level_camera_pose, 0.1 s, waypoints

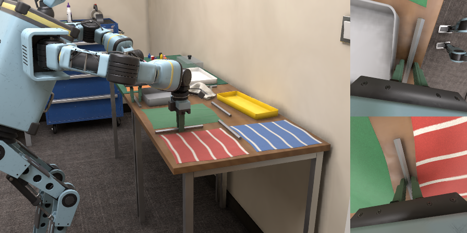R 14 586 1508, 0 100 0, 31 0 -95, 15. L -198 588 1897, 1 100 1, -96 1 -27, 25. Base. Camera 1381, 0 34 94, 100 1 0
R503647627500600500531500405015 L451647724501600501404501473025 B500500500

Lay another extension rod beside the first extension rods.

R503646627500600500531500405010 L451647724501600500404501473019
